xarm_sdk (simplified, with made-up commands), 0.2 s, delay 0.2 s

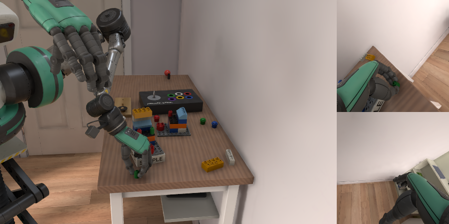R 536 -2 385, 0 0 -100, 100 0 0, 96, tips 15 -12 123, 21 106 124, 4 106 125, -13 107 122, -28 104 102. L 484 220 21, 0 0 -100, -93 -37 0, 8, tips 15 -36 125, 23 -60 126, 6 -57 126, -10 -40 60, -21 -40 54. Base. Camera 905 -316 537, -46 78 -43, 85 53 4
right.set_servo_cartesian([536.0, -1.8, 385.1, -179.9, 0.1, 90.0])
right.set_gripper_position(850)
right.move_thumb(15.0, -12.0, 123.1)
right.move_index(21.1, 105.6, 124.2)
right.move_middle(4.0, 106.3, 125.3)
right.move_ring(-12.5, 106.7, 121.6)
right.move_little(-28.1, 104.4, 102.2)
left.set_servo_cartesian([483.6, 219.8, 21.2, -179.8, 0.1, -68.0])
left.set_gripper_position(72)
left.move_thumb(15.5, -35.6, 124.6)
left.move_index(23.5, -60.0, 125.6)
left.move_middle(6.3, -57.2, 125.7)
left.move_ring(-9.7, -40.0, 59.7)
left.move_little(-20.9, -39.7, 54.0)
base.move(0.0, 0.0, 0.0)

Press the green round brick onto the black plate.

right.set_servo_cartesian([536.1, -1.7, 385.0, -179.9, 0.1, 90.0])
left.set_servo_cartesian([483.4, 220.3, 24.4, -179.8, 0.1, -68.0])
left.set_gripper_position(0)
left.move_thumb(15.6, -44.0, 122.3)
left.move_index(23.0, -56.8, 124.5)
left.move_middle(6.1, -52.9, 123.8)
left.move_ring(-9.7, -41.1, 57.1)
left.move_little(-21.0, -40.2, 52.0)
